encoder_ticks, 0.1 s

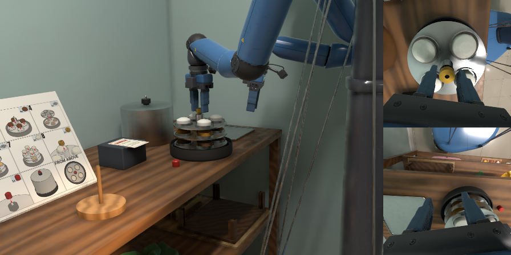R joints 0 -40 143 0 -94 0, 232 -215 163, 17 0 -99, 0 100 0, 57. L joints -48 24 82 0 -106 106, 410 -158 163, 0 0 -100, -84 54 0, 40. Torso joints 786. Base. Camera 55 1144 398, 28 -94 -22, -96 -28 -4
2048,1597,3673,2049,984,2048,57,1496,2325,2978,2049,842,3256,40,786,0,0,2048

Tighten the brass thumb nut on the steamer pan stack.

2048,1597,3673,2050,984,2047,57,1496,2325,2978,2049,842,3557,40,786,0,0,2048
